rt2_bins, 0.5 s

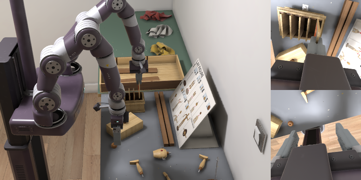R 325 -130 1005, 0 0 -100, 0 -100 0, 94. L 391 343 975, -1 10 -100, 99 11 1, 4. Base. Camera 481 -1432 2114, -5 83 -56, 100 5 -2

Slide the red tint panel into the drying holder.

0 128 128 128 128 128 128 0 129 125 119 128 128 128 255 128 128 128
